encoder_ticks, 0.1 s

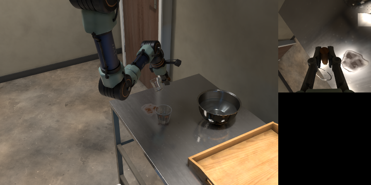R joints 59 4 94 -12 -75 -103, 198 -417 136, 3 -44 -90, -70 63 -34, 15. Torso joints 471. Base. Camera -741 319 896, 70 -43 -57, -54 -84 -3
2717,2094,3121,1913,1195,876,15,471,0,0,2048

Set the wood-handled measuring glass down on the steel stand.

2759,2143,3026,2037,1238,813,0,471,0,0,2048
